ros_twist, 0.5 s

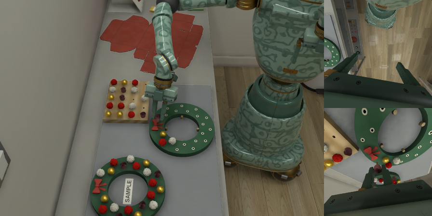R 560 -466 107, 42 -1 -91, 3 100 0, 21. L 347 28 311, 0 0 -100, 0 100 0, 110. Base. Camera 1393 -209 1105, -65 -19 -74, -28 96 0

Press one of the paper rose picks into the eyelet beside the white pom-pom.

right_twist: {linear: {x: 0.128, y: 0.156, z: -0.023}, angular: {x: 0.00, y: 0.00, z: 0.23}}
right_gripper: {position: 0.016}
left_twist: {linear: {x: 0.000, y: 0.000, z: 0.000}, angular: {x: 0.00, y: 0.00, z: 0.00}}
left_gripper: {position: 0.110}
cmd_vel: {linear: {x: 0.000, y: 0.000}, angular: {z: 0.000}}
